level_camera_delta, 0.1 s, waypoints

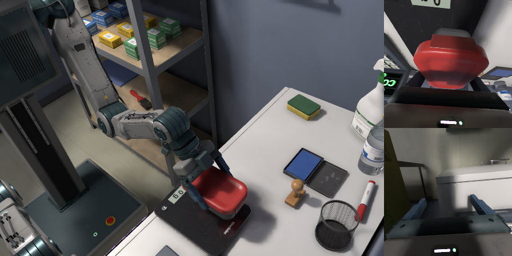R -339 763 260, 0 100 0, 67 0 74, 110. L -12 707 497, 46 80 -39, 64 0 77, 97. Camera 796, -7 69 72, 99 11 0

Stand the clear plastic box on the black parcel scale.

R500500500500500500500 L474508470500499500490
